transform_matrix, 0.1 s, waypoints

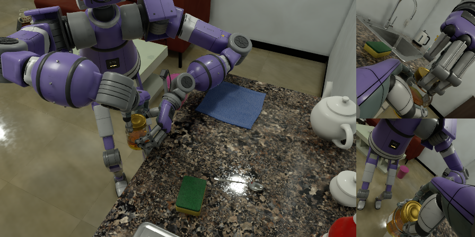R 456 3 116, 0 0 -100, -83 56 0, 49, tips 20 14 124, 23 79 125, 4 79 125, -10 43 56. L 456 -1 62, 1 -94 -35, -100 -1 0, 59, tips 16 -11 124, 21 -84 125, 4 -86 125, -12 -85 121. Camera 1032 -70 694, -66 23 -71, 34 94 -1
right matrix: -0.556 -0.831 0.002 0.456 -0.831 0.556 0.001 0.003 -0.002 -0.001 -1.000 0.116; gripper: 0.049; thumb: 0.020 0.014 0.124; index: 0.023 0.079 0.125; middle: 0.004 0.079 0.125; ring: -0.010 0.043 0.056
left matrix: 0.003 -1.000 0.014 0.456 -0.346 -0.015 -0.938 -0.001 0.938 -0.002 -0.346 0.062; gripper: 0.059; thumb: 0.016 -0.011 0.124; index: 0.021 -0.084 0.125; middle: 0.004 -0.086 0.125; ring: -0.012 -0.085 0.121

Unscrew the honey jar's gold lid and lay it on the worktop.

right matrix: 0.212 -0.977 0.010 0.456 -0.977 -0.212 -0.004 0.003 0.006 -0.009 -1.000 0.118; gripper: 0.033; thumb: 0.015 0.061 0.107; index: 0.022 0.054 0.119; middle: 0.006 0.053 0.116
left matrix: 0.003 -1.000 0.004 0.456 -0.345 -0.005 -0.939 0.001 0.939 0.002 -0.345 0.062; gripper: 0.045; thumb: 0.018 -0.058 0.109; index: 0.020 -0.055 0.120; middle: 0.004 -0.070 0.122; ring: -0.012 -0.077 0.121
